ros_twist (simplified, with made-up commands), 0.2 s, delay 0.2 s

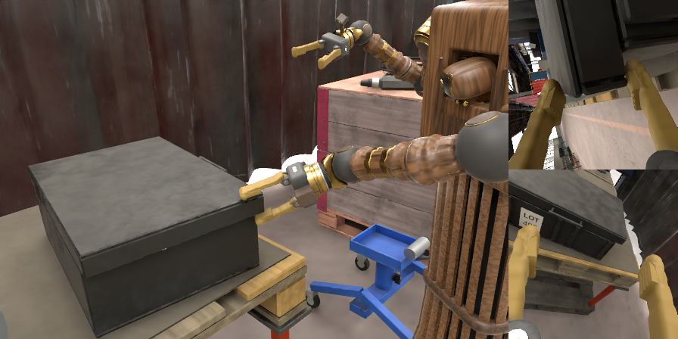R 332 -427 403, 92 31 -25, 37 -90 22, 100. L 607 -1 172, 91 -19 -37, -40 -18 -90, 62. Camera 772 755 554, -20 -91 -37, -97 23 -5

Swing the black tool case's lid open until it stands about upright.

right_twist: {linear: {x: 0.000, y: 0.000, z: 0.000}, angular: {x: 0.00, y: 0.00, z: 0.00}}
right_gripper: {position: 0.100}
left_twist: {linear: {x: -0.057, y: -0.040, z: 0.004}, angular: {x: 0.02, y: -0.03, z: 0.12}}
left_gripper: {position: 0.058}
